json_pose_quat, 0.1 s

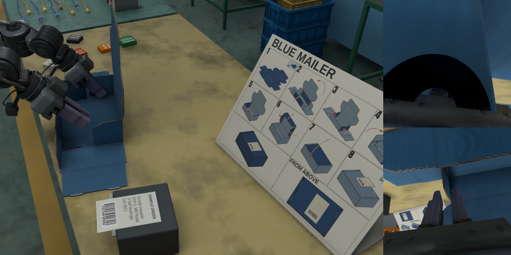R 592 -125 943, 67 3 -74, -4 100 0, 19. L 629 108 871, 56 1 -83, -2 100 0, 7. Base. Camera 691 -920 1489, 16 78 -60, 98 -20 0
{"right": {"position": [0.592, -0.125, 0.943], "rotation": [0.358, -0.019, 0.933, 0.008], "gripper": 0.019}, "left": {"position": [0.629, 0.108, 0.871], "rotation": [0.295, -0.011, 0.955, 0.003], "gripper": 0.007}, "base": [0.000, 0.000, 0.000]}

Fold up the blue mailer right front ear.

{"right": {"position": [0.559, -0.143, 0.952], "rotation": [0.315, -0.016, 0.949, 0.004], "gripper": 0.000}, "left": {"position": [0.624, 0.109, 0.861], "rotation": [0.299, -0.010, 0.954, 0.005], "gripper": 0.000}}
